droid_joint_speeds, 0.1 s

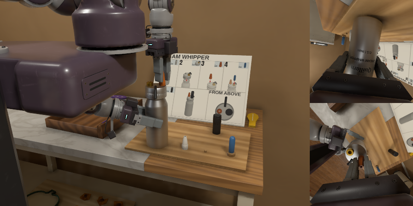R joints -4 19 35 104 0 22 119, 397 -168 251, 0 0 -100, 91 -42 0, 20. L joints -34 83 17 95 -24 -85 -6, 390 -146 108, 47 -82 -33, 86 50 0, 76. Torso joints 872. Base. Camera -362 -435 447, 88 34 -33, 35 -94 -2

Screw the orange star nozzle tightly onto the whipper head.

[0.02, -0.01, 0.01, 0.01, 0.05, -0.02, 1.81, 1.00, 0.00, 0.00, 0.00, 0.00, 0.00, 0.00, 0.00, 0.30, 0.000, 0.000, 0.000, 0.00]
